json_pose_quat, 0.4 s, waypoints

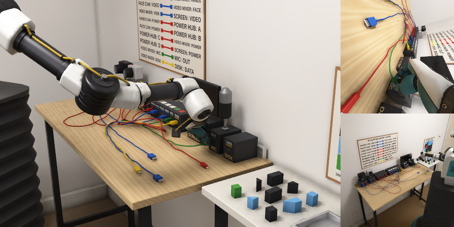R 458 -576 46, 49 -27 -83, 48 88 0, 1, tips 15 36 124, 16 59 125, 6 44 64, -10 43 58, -21 41 52. Base. Camera -801 -1184 600, 82 48 -31, 50 -87 -3
{"arm": {"position": [0.458, -0.576, 0.046], "rotation": [0.286, 0.235, 0.926, -0.075], "gripper": 0.001, "thumb": [0.015, 0.036, 0.124], "index": [0.016, 0.059, 0.125], "middle": [0.006, 0.044, 0.064], "ring": [-0.010, 0.043, 0.058], "little": [-0.021, 0.041, 0.052]}, "base": [0.000, 0.000, 0.000]}

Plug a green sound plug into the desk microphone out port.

{"arm": {"position": [0.462, -0.578, 0.046], "gripper": 0.000, "thumb": [0.015, 0.041, 0.122], "index": [0.017, 0.052, 0.123]}}
